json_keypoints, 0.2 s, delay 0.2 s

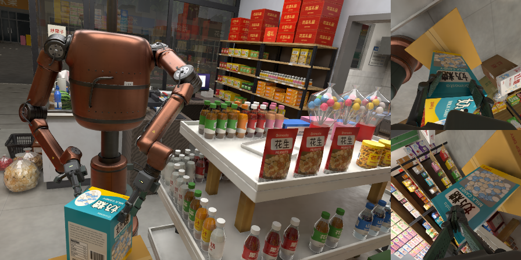R 447 -169 941, 94 11 -33, -34 29 -89, 0. L 610 3 954, 3 -42 -91, 72 -62 31, 80. Camera 1469 -173 1585, -86 41 -30, 40 91 12
{"right": {"points": [334.6, -181.8, 980.5, 450.7, -171.5, 950.2, 443.8, -165.7, 932.4]}, "left": {"points": [607.0, 53.3, 1062.6, 646.4, -28.5, 969.4, 574.1, 33.8, 938.3]}}

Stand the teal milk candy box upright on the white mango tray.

{"right": {"points": [346.0, -170.1, 995.8, 462.5, -156.8, 968.3, 455.7, -150.7, 950.1]}, "left": {"points": [593.9, 37.9, 1069.5, 627.7, -48.6, 978.6, 556.7, 14.4, 947.1]}}
